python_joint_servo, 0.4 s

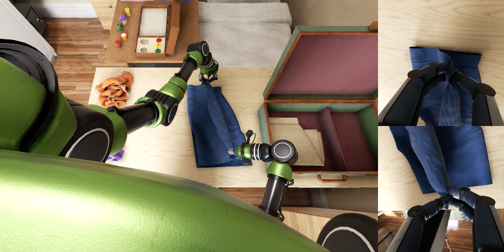R joints 0 -22 121 57 -102 85, 314 -90 162, 5 28 -96, 25 -93 -26, 0, tips 0 12 138, 12 21 145, -12 21 145. L joints -2 30 55 32 -71 107, 662 159 98, -2 10 -99, 38 -92 -10, 0, tips 0 20 143, 12 6 143, -12 6 143. Torso joints 759. Base. Head 22 69. Camera 85 21 939, 33 13 -93, 37 -93 0
right.servo_j([-0.008, -0.385, 2.120, 0.987, -1.777, 1.485])
right.gripper.move(0.000)
right.move_thumb(0.000, 0.012, 0.138)
right.move_index(0.012, 0.021, 0.145)
right.move_middle(-0.012, 0.021, 0.145)
left.servo_j([-0.034, 0.525, 0.957, 0.564, -1.247, 1.869])
left.gripper.move(0.000)
left.move_thumb(0.000, 0.020, 0.143)
left.move_index(0.012, 0.006, 0.143)
left.move_middle(-0.012, 0.006, 0.143)
torso.move(0.759)
base.move(0.000, 0.000, 0.000)
head.move(0.382, 1.201)

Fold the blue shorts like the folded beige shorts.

right.servo_j([0.118, -0.311, 1.909, 0.955, -1.840, 1.319])
right.move_thumb(0.000, 0.024, 0.129)
right.move_index(0.012, 0.006, 0.139)
right.move_middle(-0.012, 0.004, 0.139)
left.servo_j([-0.125, 0.514, 0.895, 0.421, -1.042, 1.954])
left.move_thumb(0.000, 0.000, 0.134)
left.move_index(0.012, 0.021, 0.134)
left.move_middle(-0.012, 0.021, 0.134)
head.move(0.381, 1.201)
